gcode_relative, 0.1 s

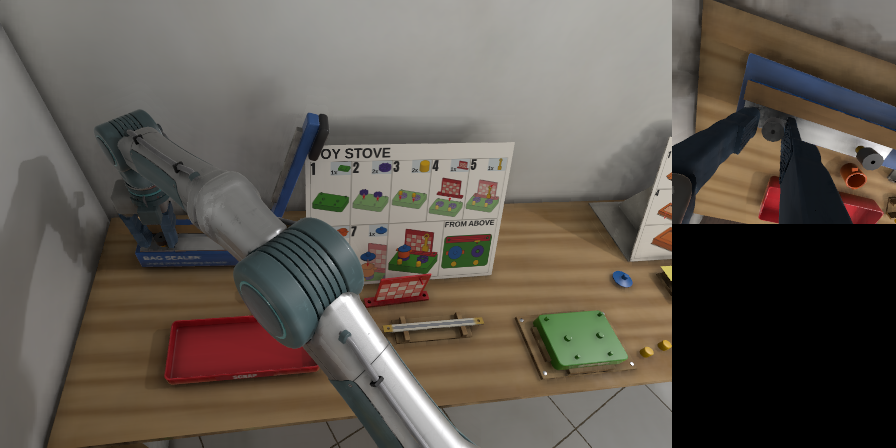R 759 70 82, 0 1 -100, -55 -83 0, 31. Base. Camera 219 172 752, 43 -46 -78, -65 -76 9

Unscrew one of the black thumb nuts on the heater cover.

G91 G1 X-0.4 Y-0.2 Z0.0 A0.0 B0.3 C-1.1 S39.2
